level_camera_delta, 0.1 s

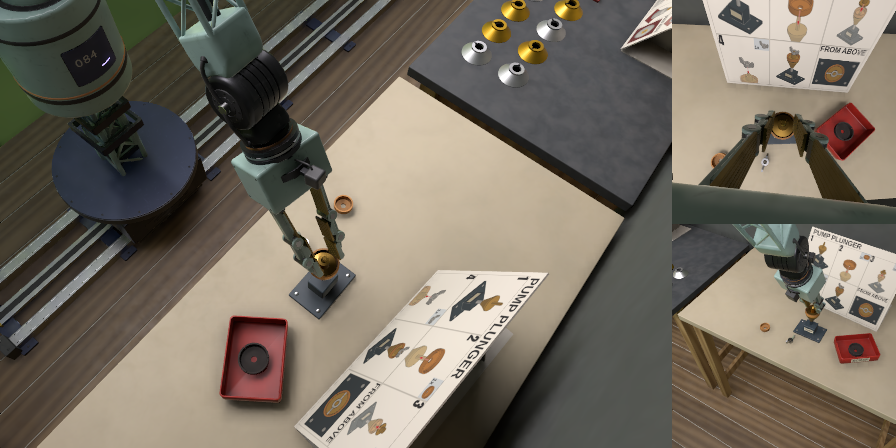R 18 889 371, 33 87 -36, -73 0 -68, 38. Camera 1896, 4 90 44, 100 -5 0

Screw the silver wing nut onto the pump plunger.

R500488501501502502500
